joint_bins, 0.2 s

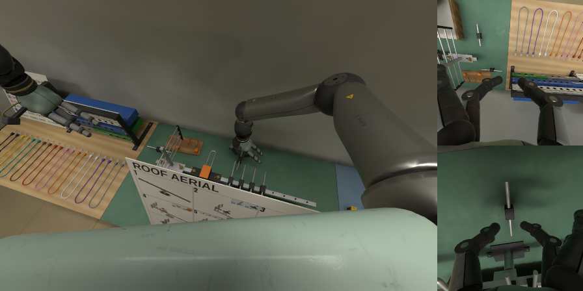R joints 81 17 -125 77 -55 -1 -95, 523 -148 90, -3 -6 -100, -38 -92 7, 36, tips 0 -27 145, 23 102 129, 0 26 147, -23 102 130. L joints 129 63 -131 93 -84 16 5, 505 478 413, 0 0 -100, 33 94 0, 26, tips 0 23 144, 23 -102 129, 0 -21 147, -23 -102 129. Torso joints 935. Base. Camera 125 -2 846, 52 -4 -85, -7 -100 0

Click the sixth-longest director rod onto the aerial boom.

118 129 137 119 125 122 119 72 128 128 128 128 128 128 128 128 128 128 128 128 128 128 128 128 128 128 128 52 128 128 128 128 128 128 128 128 128 128 128 128 129 128 128 128
